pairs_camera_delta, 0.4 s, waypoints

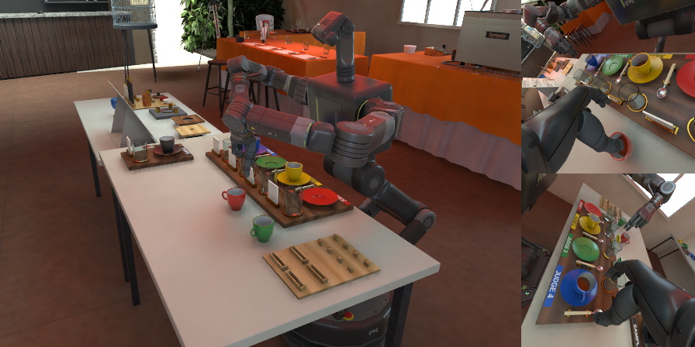R -67 -216 1643, -1 91 41, 10 41 -91, 74, tips 14 2 124, 24 91 125, 6 92 126, -10 41 66, -21 39 59. L -37 -20 1264, -1 92 40, -7 40 -91, 76, tips 15 -1 124, 23 -92 125, 6 -92 126, -10 -40 66, -21 -40 59. Base. Camera 622, 1 -91 -40

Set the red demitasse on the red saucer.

R: position x=+0 y=+0 z=+0 grip=-1 thumb thumb_x=+0 thumb_y=+1 thumb_z=+0 index index_x=+0 index_y=+0 index_z=+0 middle middle_x=+0 middle_y=+0 middle_z=+0 ring ring_x=+0 ring_y=+0 ring_z=+0 little little_x=+0 little_y=+0 little_z=+0 | L: position x=-37 y=+45 z=-14 rotation rx=-0.1 ry=-11.0 rz=-4.5 thumb thumb_x=+0 thumb_y=+0 thumb_z=+0 index index_x=+0 index_y=+0 index_z=+0 middle middle_x=+0 middle_y=+0 middle_z=+0 ring ring_x=+0 ring_y=+0 ring_z=+0 little little_x=+0 little_y=+0 little_z=+0 | base forward=+0 left=+0 turn_left=+0.0
